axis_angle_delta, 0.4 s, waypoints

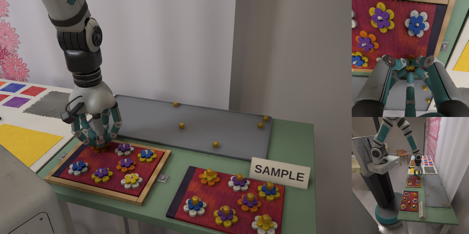R 414 194 44, 0 0 -100, 47 88 0, 21, tips 0 -19 146, 18 -6 146, 11 15 146, -11 15 147, -18 -6 146. Base. Camera 65 -366 491, 63 56 -53, 65 -76 -3

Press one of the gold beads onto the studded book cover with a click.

position: 2.6 3.3 2.9; gripper: 2.4; thumb: 0.0 -0.1 0.0; index: 0.1 -0.1 0.0; middle: 0.1 0.1 0.0; ring: -0.1 0.1 0.0; little: -0.2 -0.1 0.0
base: 0.0 0.0 0.0
